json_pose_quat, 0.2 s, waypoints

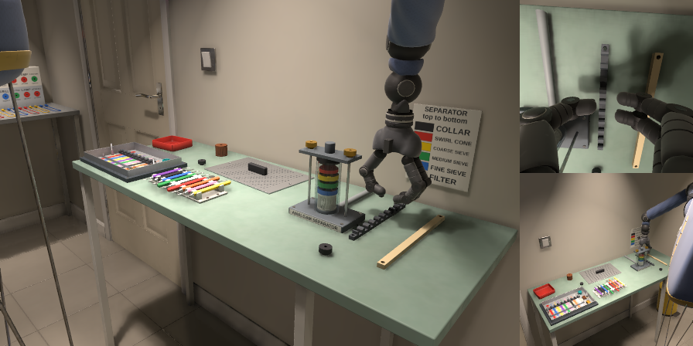R 436 -847 905, 0 0 -100, -60 -80 0, 28, tips 0 -26 158, 15 25 160, -15 24 160. Base. Camera -481 -652 1267, 94 12 -32, 13 -99 0
{"arm": {"position": [0.436, -0.847, 0.905], "rotation": [0.001, -0.949, 0.316, 0.000], "gripper": 0.028, "thumb": [0.000, -0.026, 0.158], "index": [0.015, 0.025, 0.160], "middle": [-0.015, 0.024, 0.160]}, "base": [0.000, 0.000, 0.000]}

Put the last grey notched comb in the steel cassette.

{"arm": {"position": [0.434, -0.840, 0.880], "rotation": [0.001, -0.949, 0.316, -0.001], "thumb": [0.000, -0.027, 0.158], "middle": [-0.015, 0.025, 0.160]}}
